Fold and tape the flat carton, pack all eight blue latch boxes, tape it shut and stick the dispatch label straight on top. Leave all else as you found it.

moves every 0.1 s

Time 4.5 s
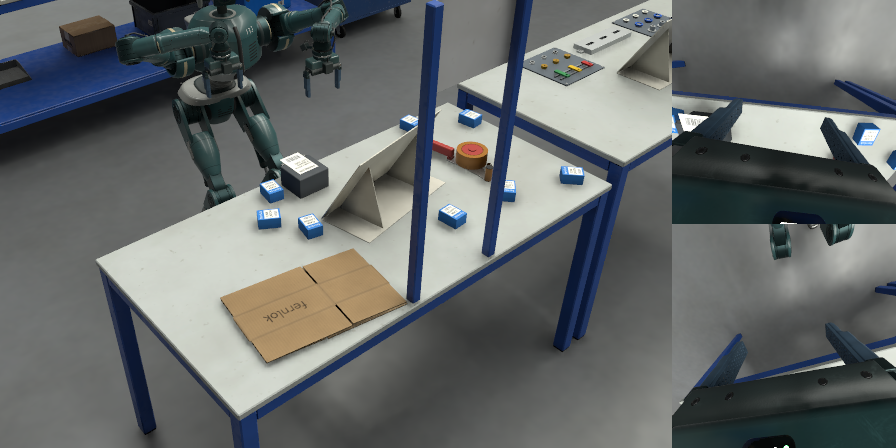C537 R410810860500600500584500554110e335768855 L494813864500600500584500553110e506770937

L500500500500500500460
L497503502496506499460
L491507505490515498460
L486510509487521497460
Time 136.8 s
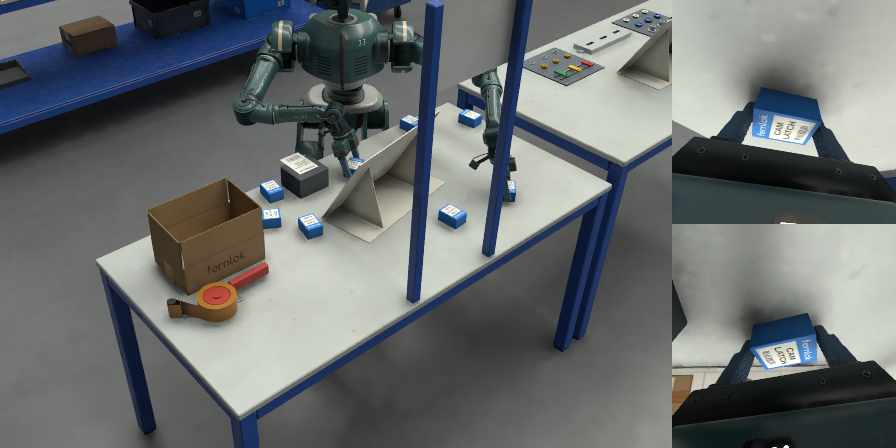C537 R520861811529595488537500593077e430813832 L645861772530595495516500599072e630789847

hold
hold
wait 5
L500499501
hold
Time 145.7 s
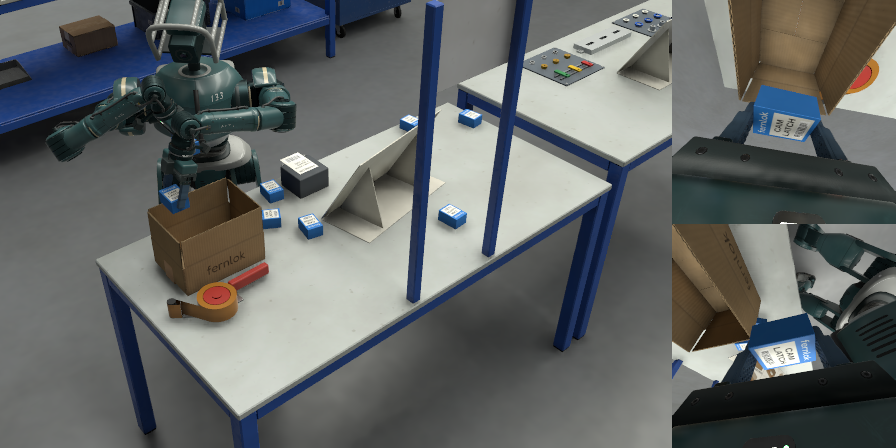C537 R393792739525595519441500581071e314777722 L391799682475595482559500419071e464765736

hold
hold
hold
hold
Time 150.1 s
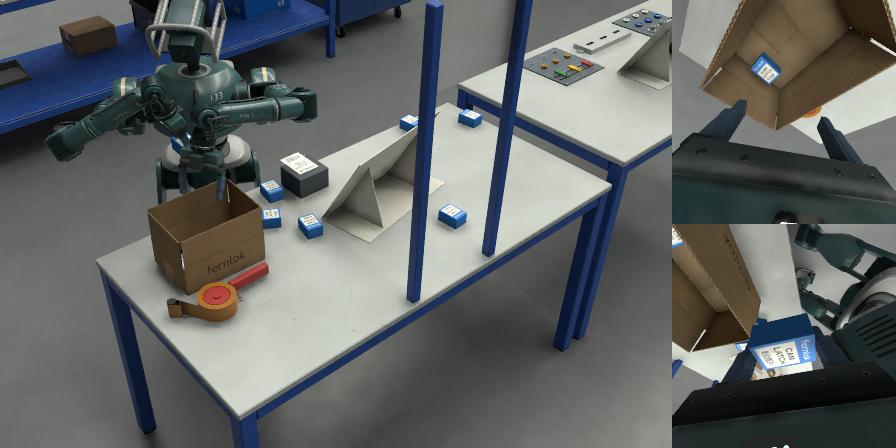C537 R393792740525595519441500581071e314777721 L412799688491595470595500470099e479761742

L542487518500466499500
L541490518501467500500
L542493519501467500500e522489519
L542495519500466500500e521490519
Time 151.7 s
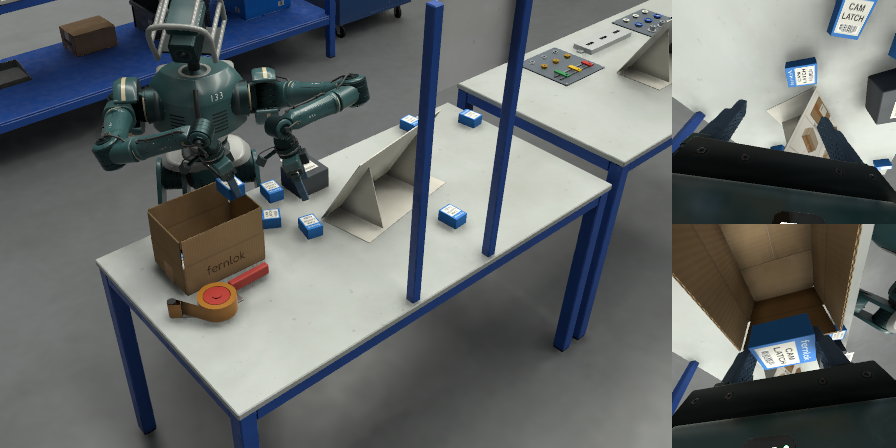C537 R428808708524595519440499580071e346782717 L482820721531595503490501600099e516765772

R501499499 L534552520500469500500
L531549518500472500500
L520531511500483500500
L508511504e502500505
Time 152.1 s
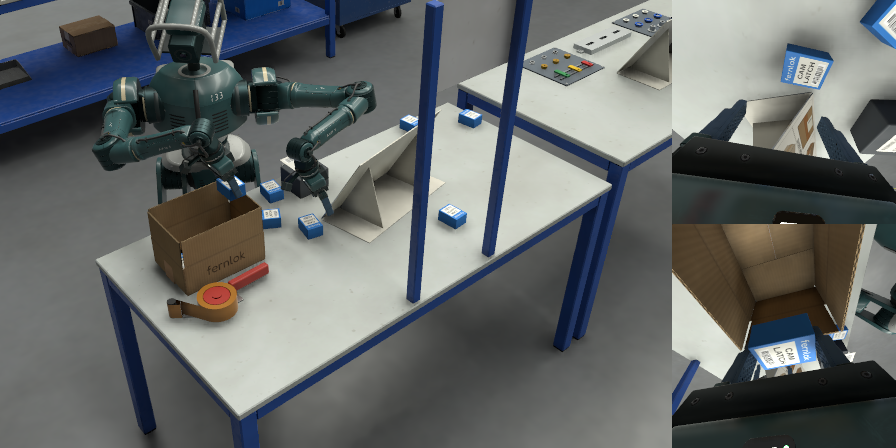C537 R428808708524595519440499580071e346782717 L493837728528595513459500591099e522775780

L500500500e499496500
hold
Re499496500
Re495487501
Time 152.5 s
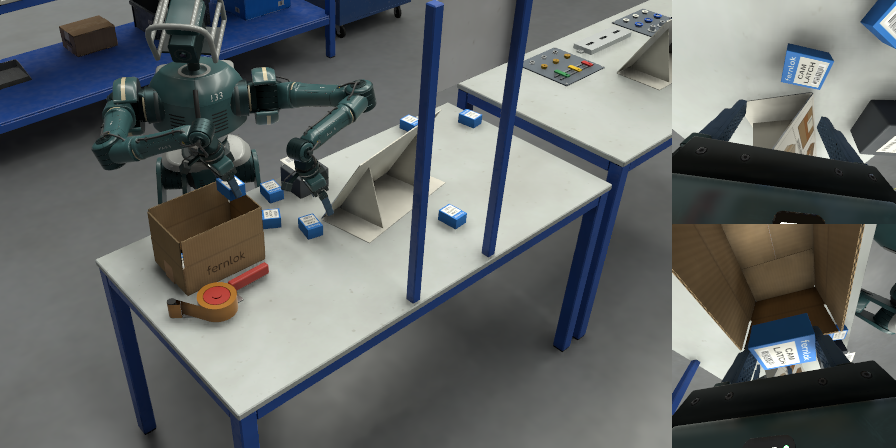C537 R428808708524595519440499580071e346781717 L493837727528595512459500591099e522774780

R500499500e493479502
Re492473504
Re493473505
R500499500500500499500e494473506
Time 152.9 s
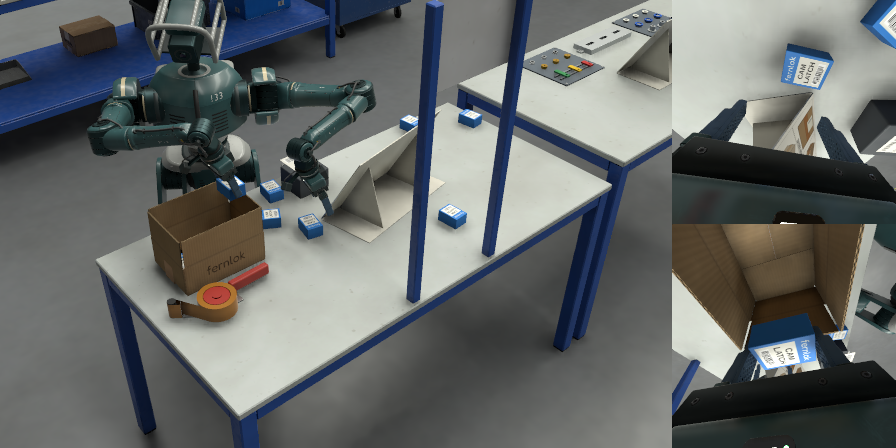C537 R428808708524595519440499580071e343771719 L493837727528595512459500591099e522774780

Re496473507
hold
hold
hold
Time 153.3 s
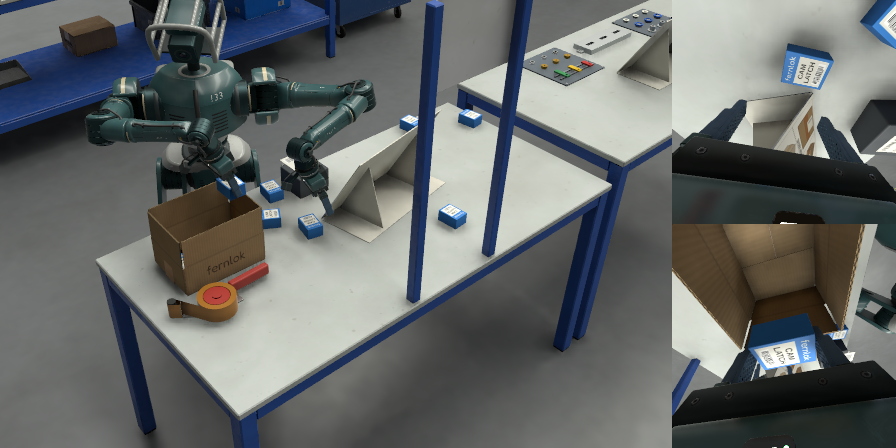C537 R428808708525595519440500580071e342764720 L493837727528595512459500591099e522774780

R498522502e496506498
R497545504e493516495
R498556503e495524493
R499554501e498524494
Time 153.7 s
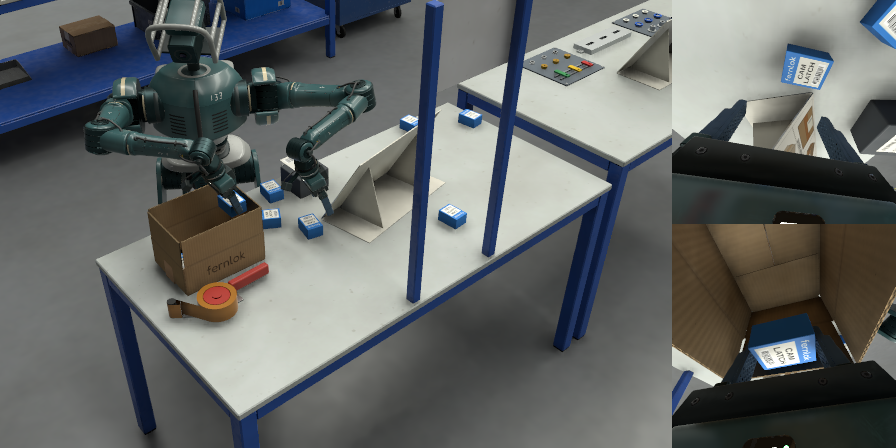C537 R427826709525595519440500580071e340770719 L492837727528595512459500591099e522774780

R499553501
R500552501
R500546500
R500539500
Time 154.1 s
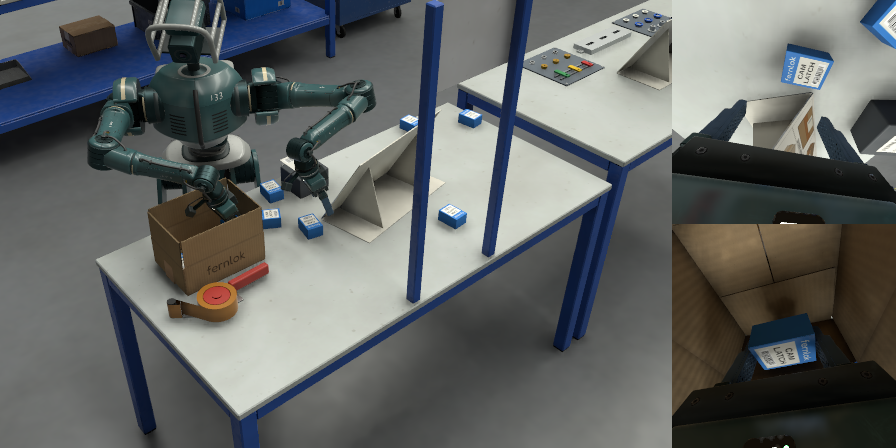C537 R427847709525595519440500580071e340781717 L493837727528595512459500591099e522774780

R502530501e506514499
R503524503e506508500
R505519504e507508500
R506515505500500500516
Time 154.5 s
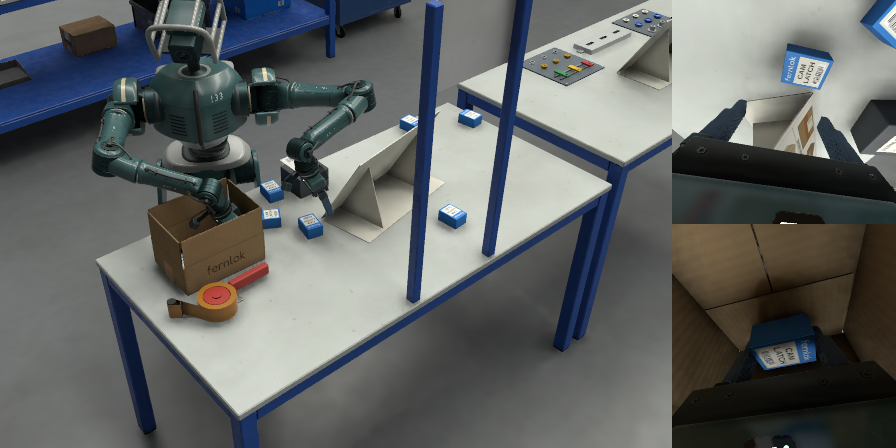C537 R429857711525595519440500580071e343787717 L493837727528595512459500591099e522774780

R504508503
hold
hold
R500500500
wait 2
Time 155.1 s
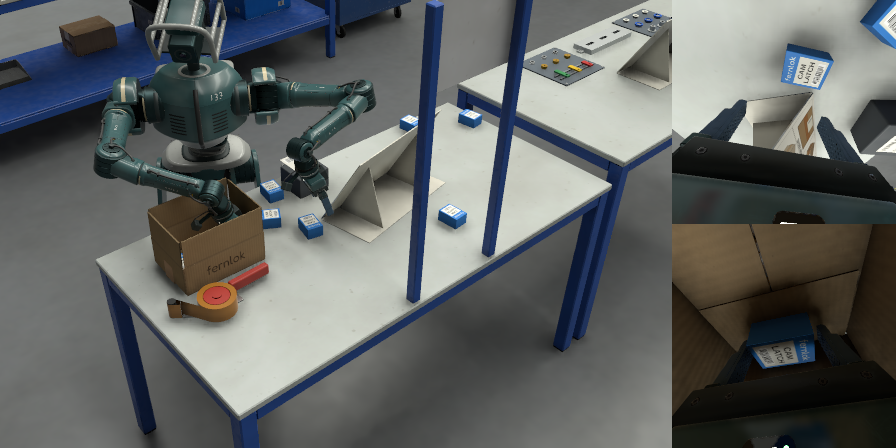C537 R429858711525595519440500580087e344788717 L493837727528595512459500591099e522774780

R500478500 L486500498
R500456500 L471500496
R500446500e495469502 L464500495
R500447500 L467500495
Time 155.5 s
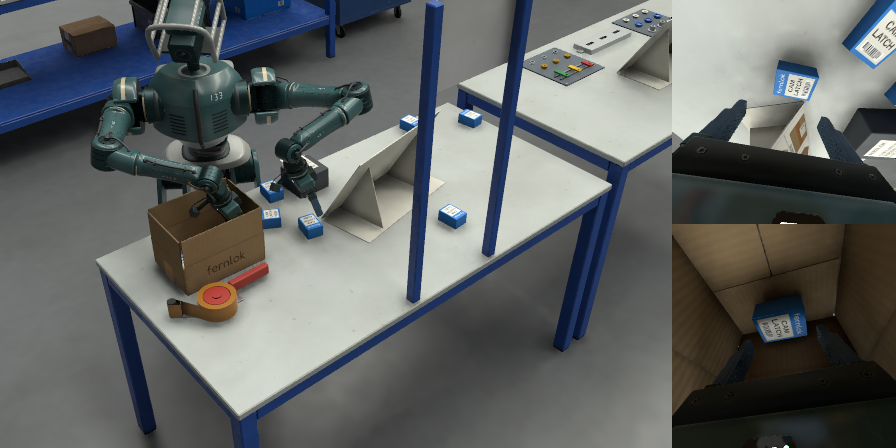C537 R429844711525595519440500580087e342780717 L483837726528595512459500591099e519773773

R500446500 L480500497500499500500
R500447500 L493500499
R498448498500502500500e499475505
R496450496500505500512e496472507
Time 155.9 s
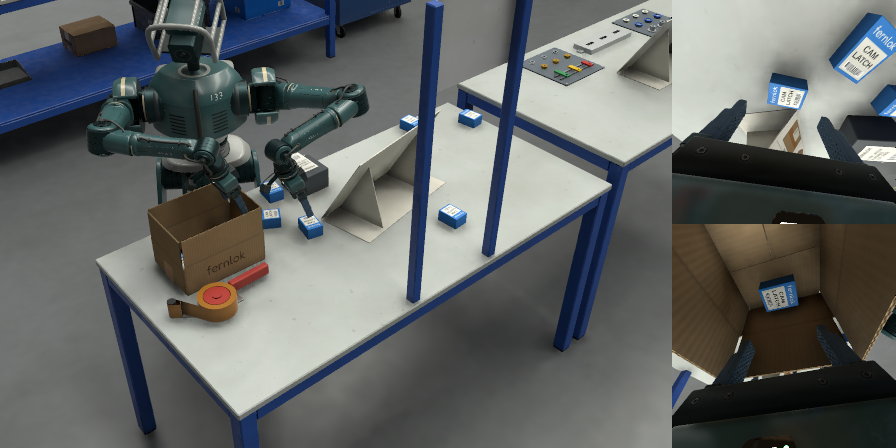C537 R429821711525595518441500581087e342769719 L478837726528595513458500591099e516772769

R492454491500510500500
R487458486500516500500
R481464481501522500500
R477470477501527500500
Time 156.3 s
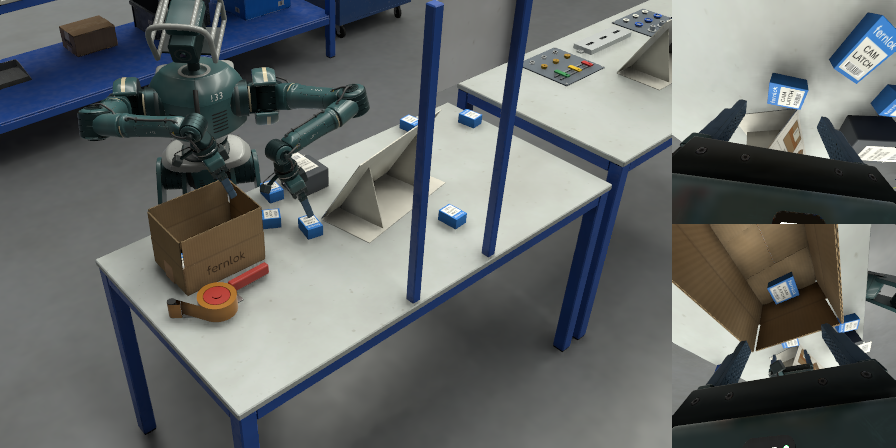C537 R424803706529595512460500592099e336760722 L478837726528595513458500591099e516772769

R474478475500530500500e477483508
R473483474500531500500e477483509
R473489474500531500500e479486509
R473494473500531500500
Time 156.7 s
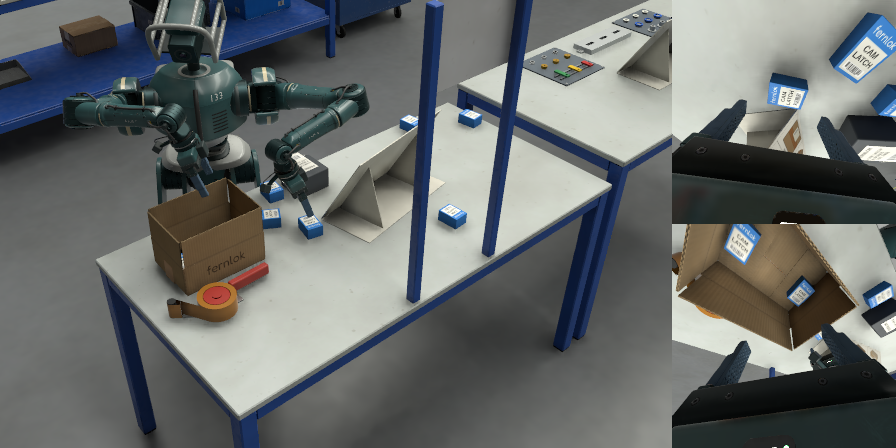C537 R412795695531595498505500600099e326753726 L478837726528595513458500591099e516772769

R472500474501531500500
R472505474501531500500
R472514474500531501500
R472522474500530501500e487499504
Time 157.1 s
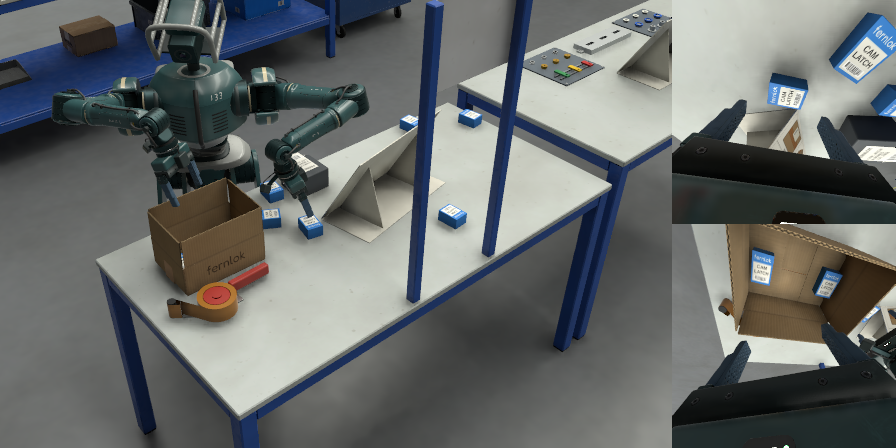C537 R400797684527595485549500587099e319752728 L478837726528595513458500591099e516772769

R472532475500530500500e488502502
R472540475500530500500e490507500
R472547477500529500500e493511497
R475547478500527500500e496512495
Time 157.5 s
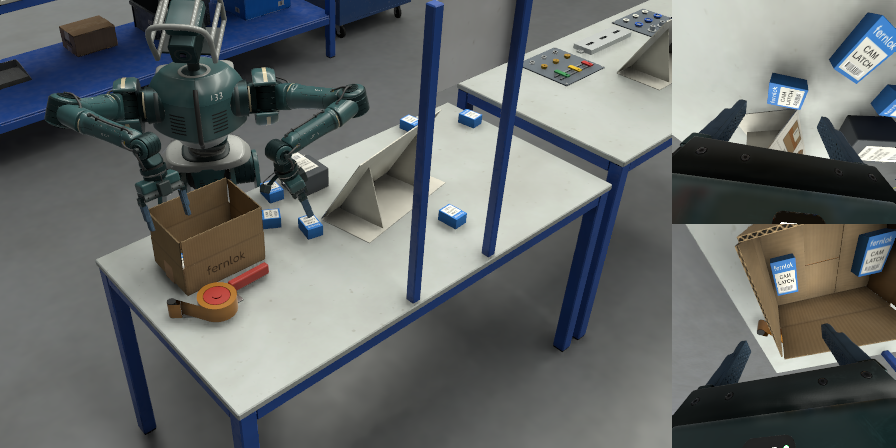C537 R388814673518595475582500558099e315755728 L478837726528595513458500591099e516772769

R485530487500517500500
R494511496
hold
R500499500
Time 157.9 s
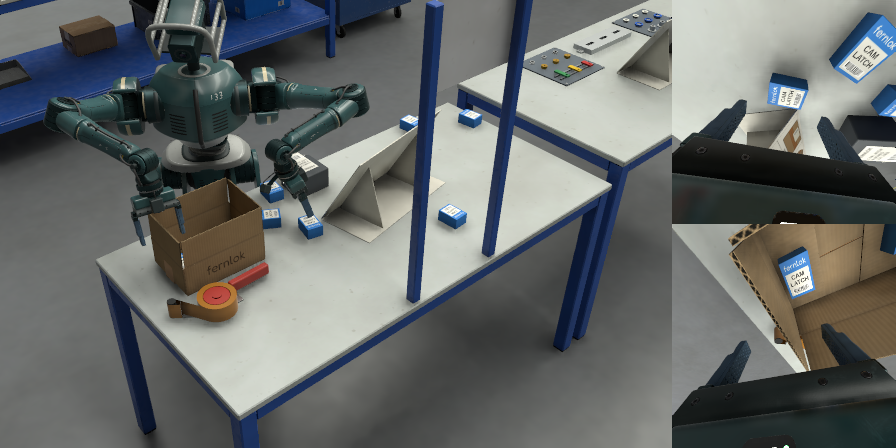C537 R384821670514595472589500545099e314757727 L478837726528595513458500591099e516772769

L500502500
L503514503
L506527506
L508532507500499500500
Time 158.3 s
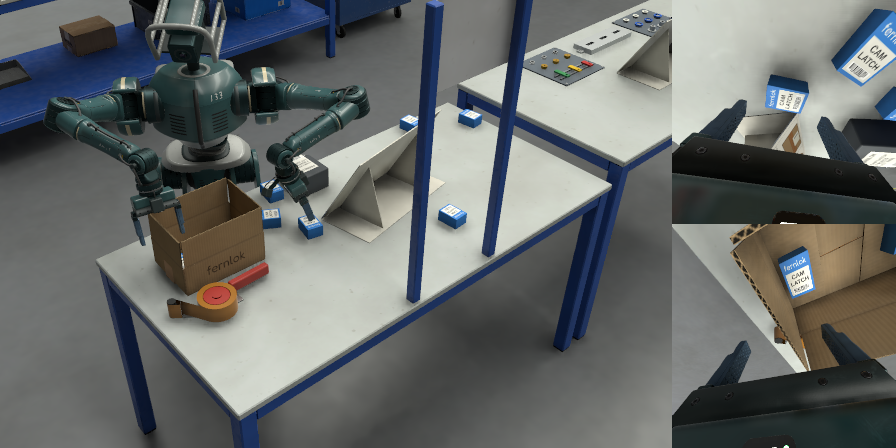C537 R384821670514595472589500545099e314757727 L479842727528595513458500591099e517775769

L508531506
L507528505
L507525504e502507502
L507523503
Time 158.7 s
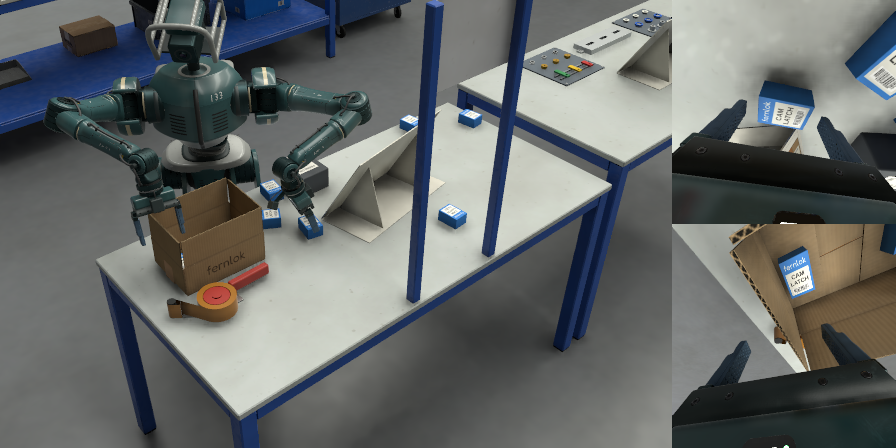C537 R384821670514595472589500545099e314757727 L482855729528595513458500591099e519779771

L506521503
L503513502
L501504501
L500500500
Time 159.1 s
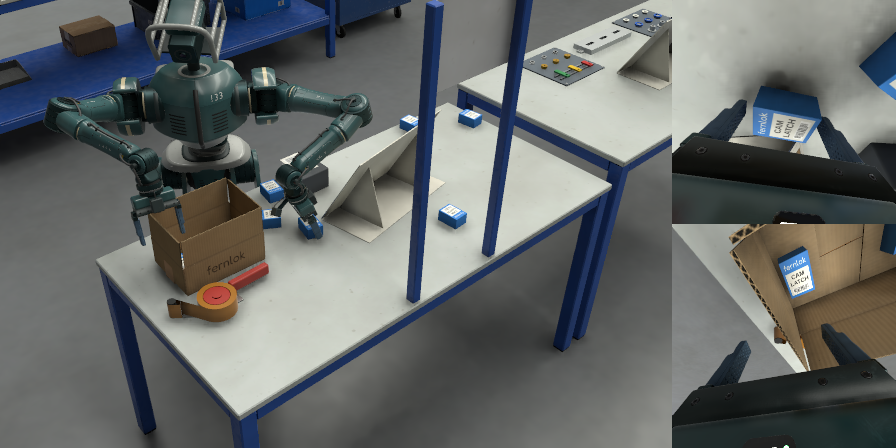C537 R384821670514595472589500545099e315757727 L484860730528595513458500591099e519781771

L500500500500500500460
hold
hold
hold
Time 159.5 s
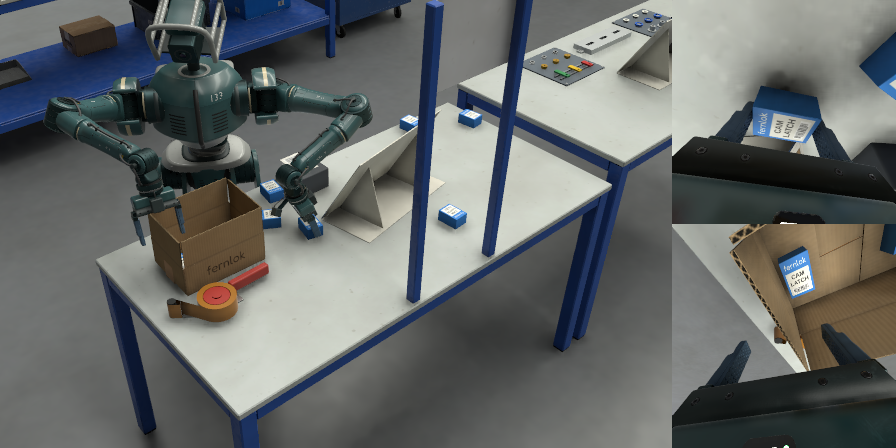C537 R384821670514595472589500545099e315757727 L484860730528595513458500591073e519782771

hold
hold
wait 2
R497478495 L497481498500501500500
R493458489 L493462496500503500500
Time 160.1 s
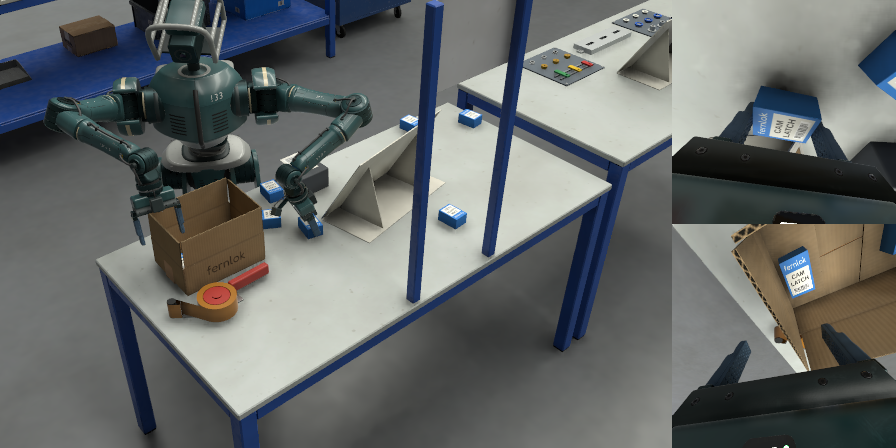C537 R384819669514595473589500545099e314757727 L484858729528595513458500591072e519781771

R489452484e503487505 L488450494500509500500e496479499
R487464480e505491503 L484449492500515500500e493476496
R486479477 L480446488500521500500
R485496477 L477445486501525500500
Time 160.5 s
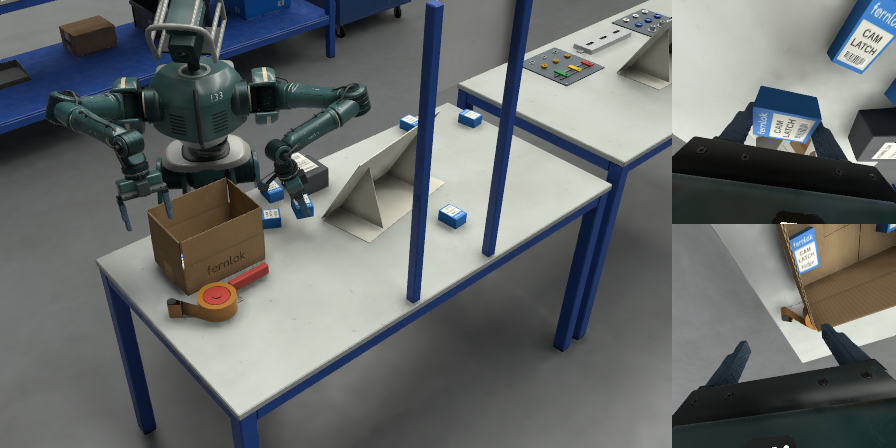C537 R378802661514595473589500545099e316753728 L477836726530595506478501597072e517771770

R485515478 L475446485501528500500
R486530478 L474448484500529500500
R488543482 L473453484500530500500e484476491
R492546487e499519493 L472458484500531500500
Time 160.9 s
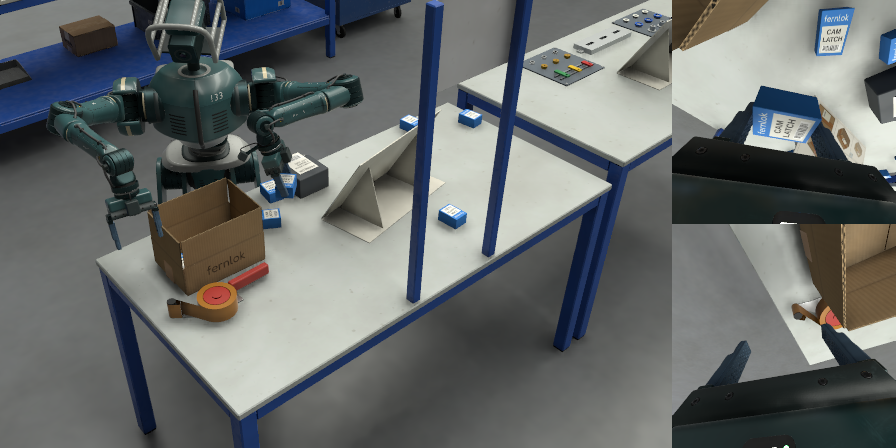C537 R373814652514595473589500545099e316761725 L466814720530595494520500598072e511761766

R495531493 L471465484500532500500
L471472484500532500500
R500501500 L471481484500532500500
L471488484500532500500
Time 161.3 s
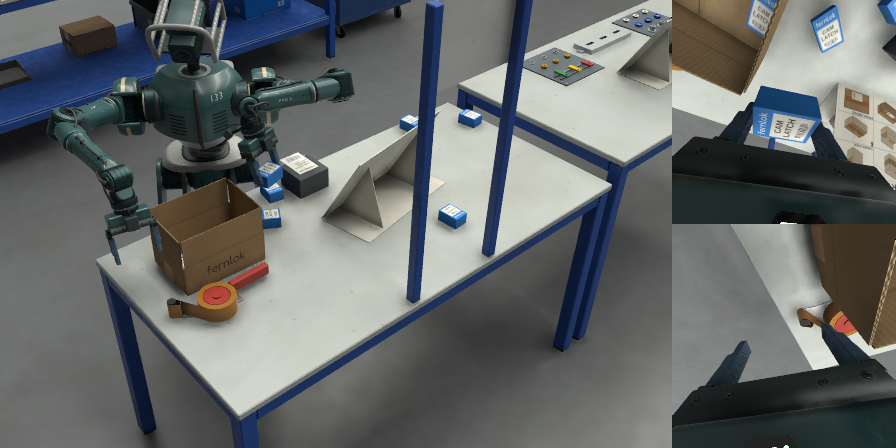C537 R371821651514595473589500545099e316764724 L453802713524595481562500578072e504756761

R500500500 L470494484500532500500
L470497485500532500500e489499489
L469499485500532500500e489500489
L470500485499531501500e490503489
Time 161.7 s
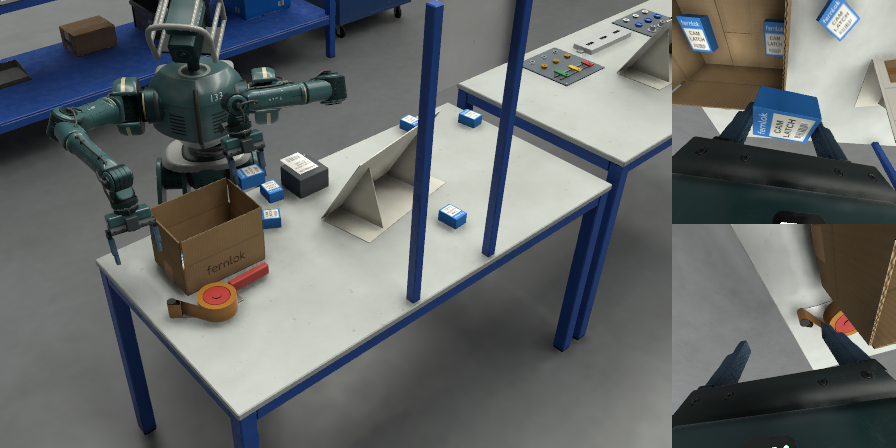C537 R371821651514595473589500545099e316764724 L440800707513595472591499541072e499756756

L469501485500532501500
L469502486500532500500
L469503487500532500500
L470504487500532500500
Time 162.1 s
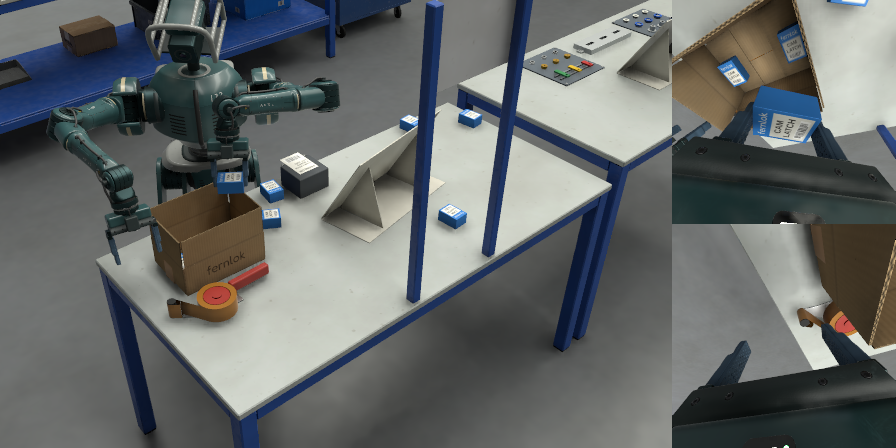C537 R371821651514595473589500545099e316764724 L427801701499595469600500495072e494759751

L470506487500532501500
L470507487500532501500e486509487
L470508487500532500500
L470508488499532500500
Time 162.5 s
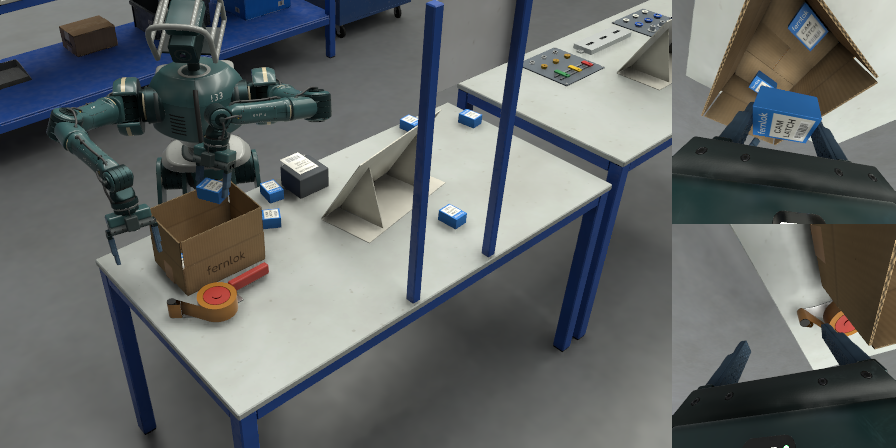C537 R371821651514595473589500545099e316764724 L414804695485595474587500450072e488763745

L469509488499532500500
L472509489500530501500
L483506494500519500500
L494501498
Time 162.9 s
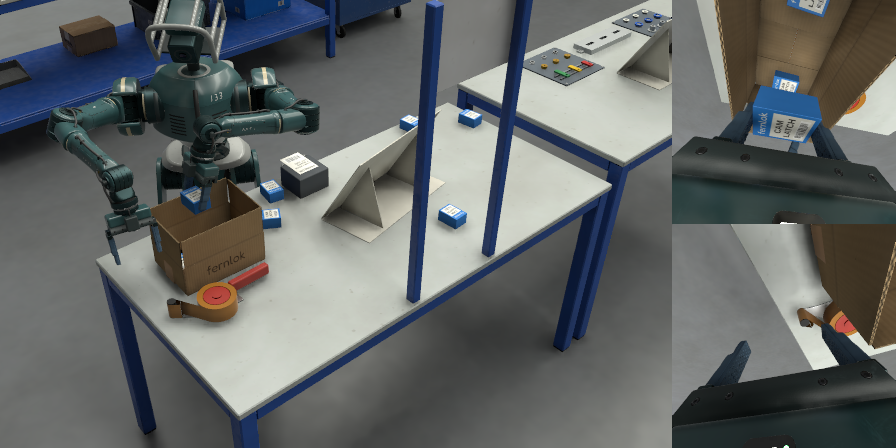C537 R371822651514595473589500545099e316764724 L403808691476595482560500420072e480769739

hold
L500499500
L501504500
L501522499e504507500
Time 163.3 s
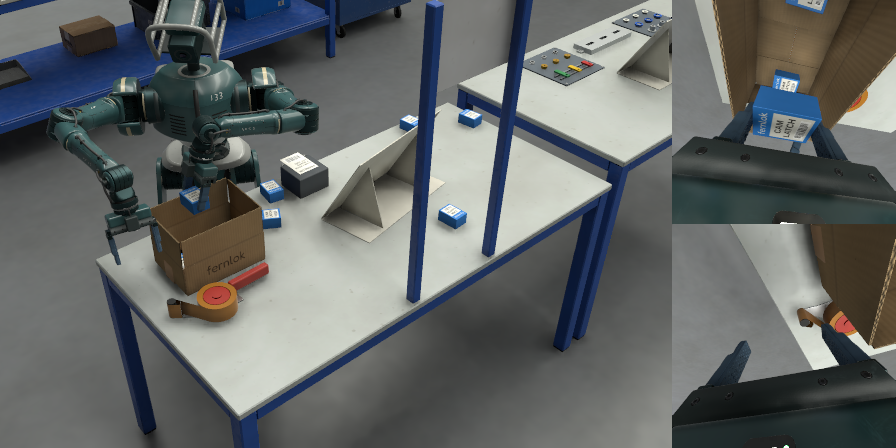C537 R371821651514595473589500545099e316764724 L403808691476595481560500420072e480769739

L501543499
L501553499
L501555500
L500553500500500501500
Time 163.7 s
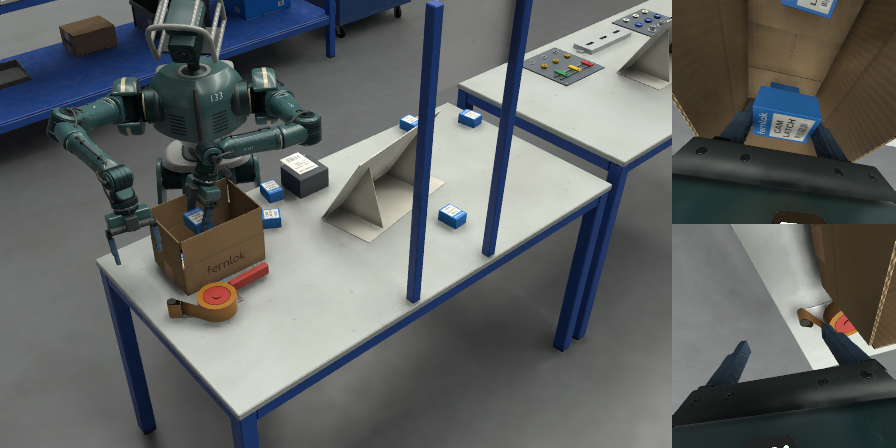C537 R371822651514595473589500545099e316764724 L403829690476595481560500420072e482779738

L500552501e502522499
L500545500e500518499
L500538500
L499530499
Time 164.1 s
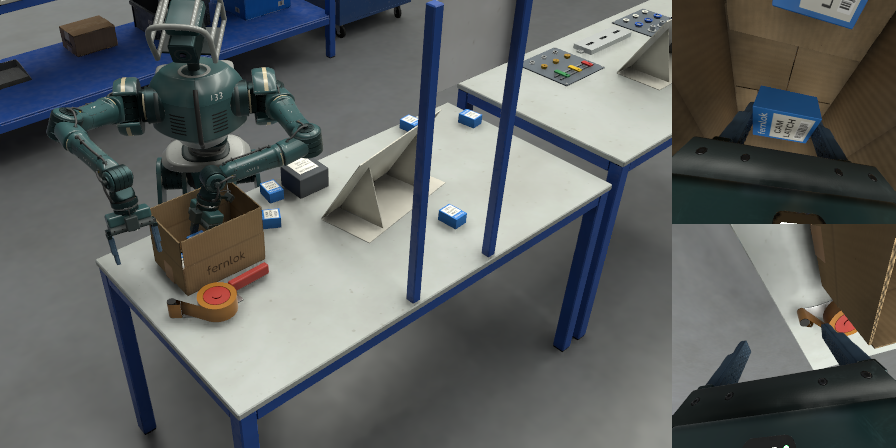C537 R371821651514595473589500545099e316764724 L403848690475595481560500420072e482788737

L497524498
L494518496
L493515496500500500516
L496509497
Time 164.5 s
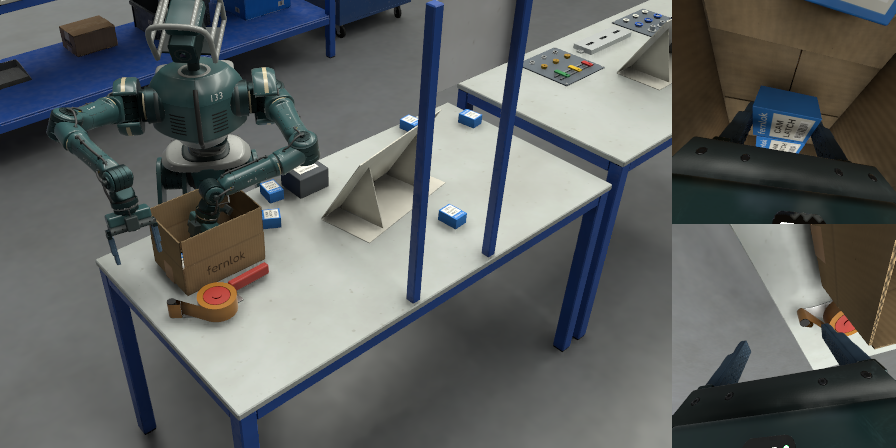C537 R371821651514595473589500545099e316764724 L401857689475595481560500420074e479793736

hold
hold
hold
hold
L500476500
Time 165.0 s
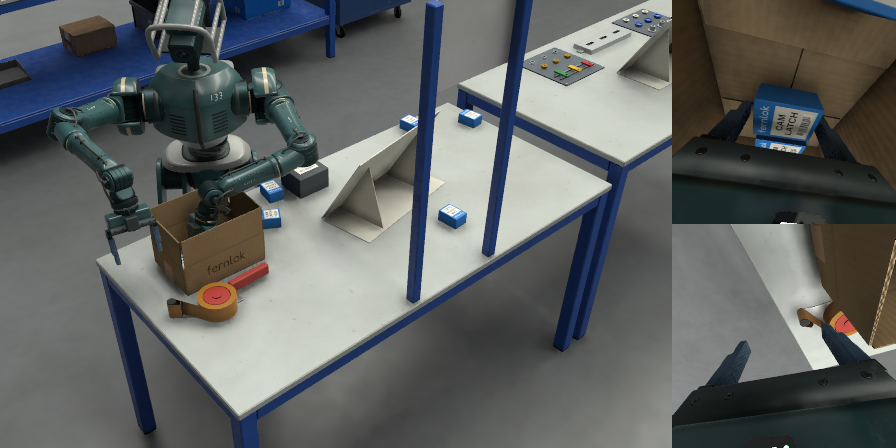C537 R371821651514595473589500545099e316764724 L401858689475595481560500420088e479794736

R501497500e500501500 L500453500e503474500
R508479501e507492501 L500442500
R517461502e516483502 L500443500
R527456504 L501443500
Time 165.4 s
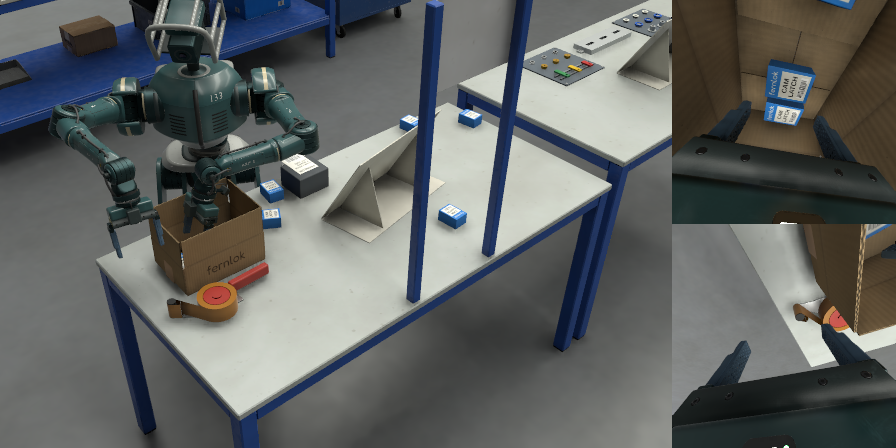C537 R375813651514595473589500545099e319760724 L401836689475595481560500420088e480782737

R532464505 L502444500
R536476505 L505446500
R540487505 L511446500500499499512
R543504506e533500498 L522448500500498499500e509474510
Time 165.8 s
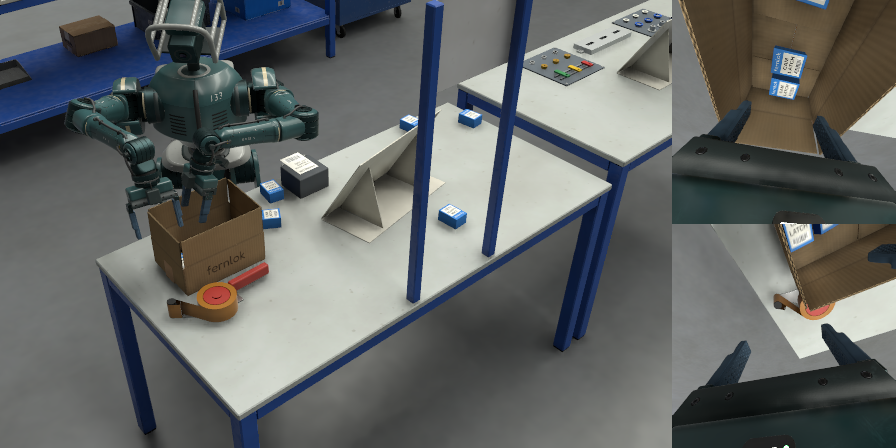C537 R390802653514595473589500545099e331757723 L403813689475595481560500420089e480772738

R541516506 L532451501500497500500e516476514
R526514504 L541454502500496500500e522481517
R510505501 L547456502500496500500e524484519
L551458502500496500500
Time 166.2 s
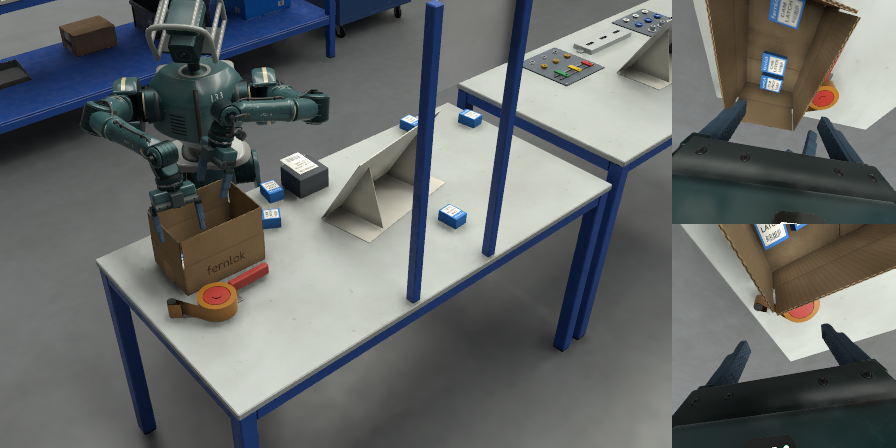C537 R401806654514595473589500545099e340758723 L420792689476595480564500424100e488763745

R500500500 L554461502500495500500
L556466502501495500500
L558470502501495499500
L560476502500495499500e520494521
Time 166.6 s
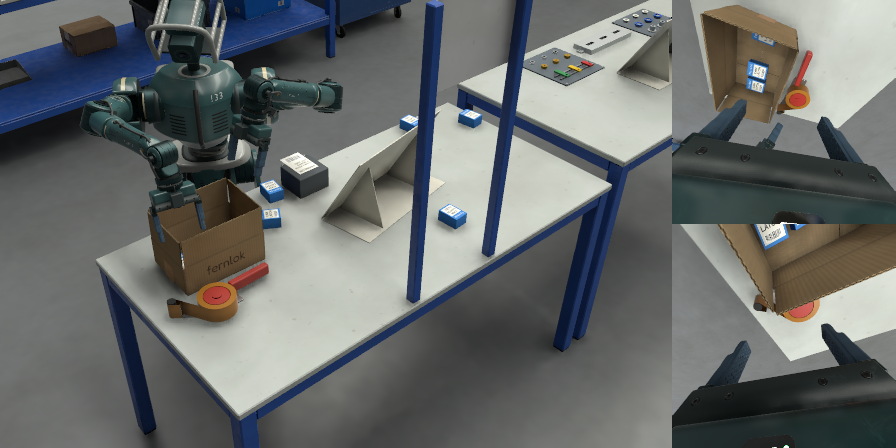C537 R401807654514595473589500545099e340758723 L443777690477595479570500428100e498760753

L563482503500494499500e521496522
L566488503500494500500e521501521
L566493503500494500500e519504519
L566499503500494499500e517505518
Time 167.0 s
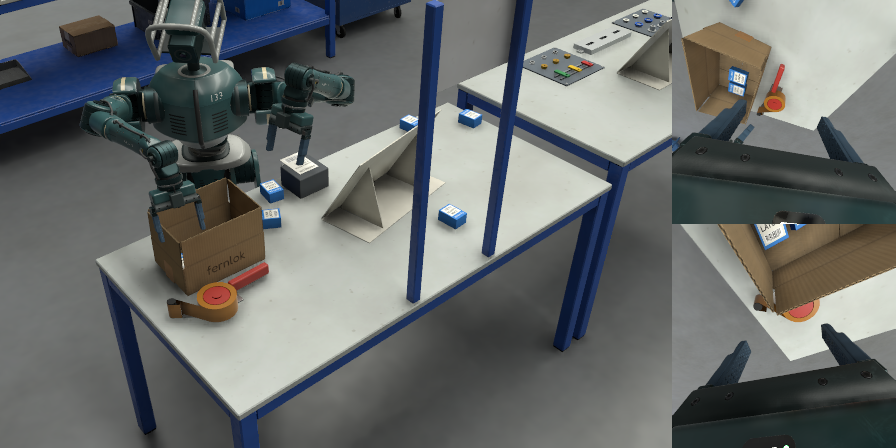C537 R401807654514595473589500545099e340758723 L471771691479595477575500434100e507760762

L566502503500494499500e515506517
L566507503500495500500e514507515
L565512502500495500500e512508512
L563519502500494499500e512510513
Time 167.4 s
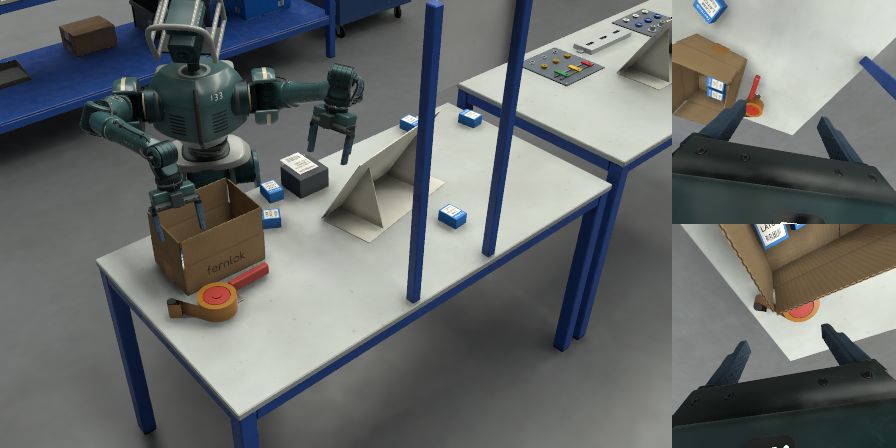C537 R401806654514595473589500545099e340758723 L499774692481595475580500440100e513763769

L560525502500494499500
L559530502500495500500
L557535502500495500500
L554538502500495499500
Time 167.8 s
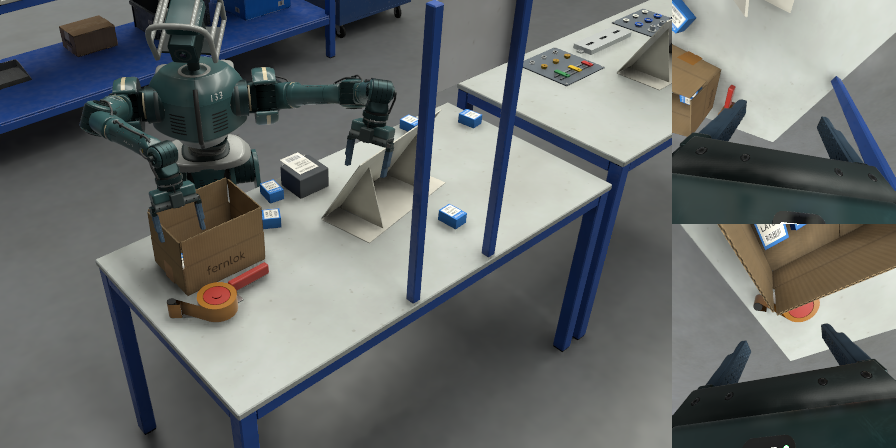C537 R401807654514595473589500545099e340758723 L525787693483595474585501447100e517769772

L552540502500495499500
L552542502500495500500
L548540502500496500500
L530525501500497499500
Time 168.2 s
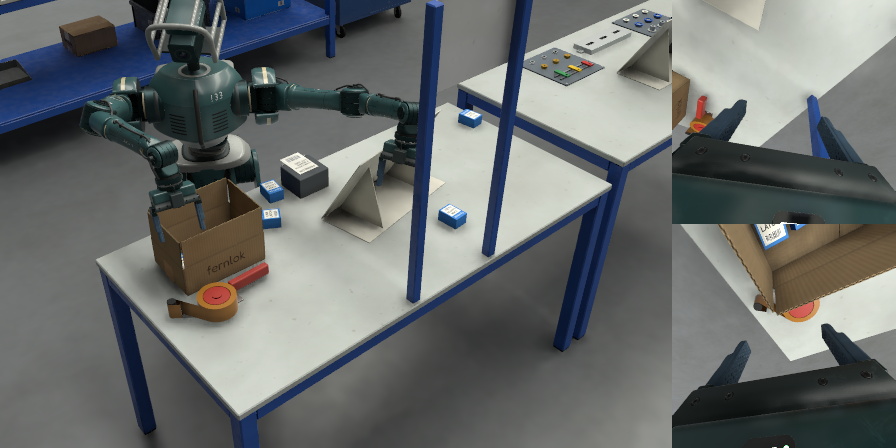C537 R401806654514595473589500545099e340758723 L547804694485595473588501453100e517774769

L510508500
hold
hold
L500500499
